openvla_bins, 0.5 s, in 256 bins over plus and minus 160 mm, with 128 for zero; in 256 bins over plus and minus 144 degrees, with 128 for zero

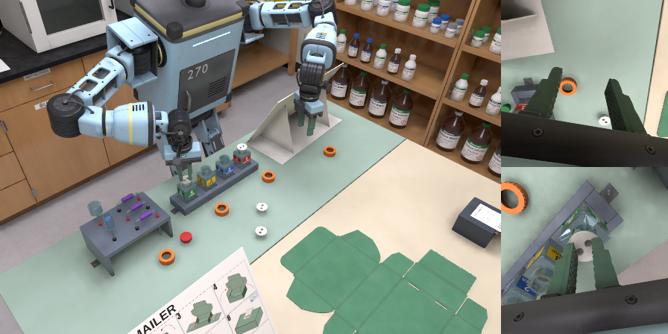R -213 31 1368, -1 76 65, -98 12 -16, 18. L 191 -137 1448, -1 76 65, 43 59 -68, 50. Base. Camera 1044, 2 -76 -65

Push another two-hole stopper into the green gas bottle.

127 134 133 128 128 128 42 128 128 128 128 128 128 116 128 128 128
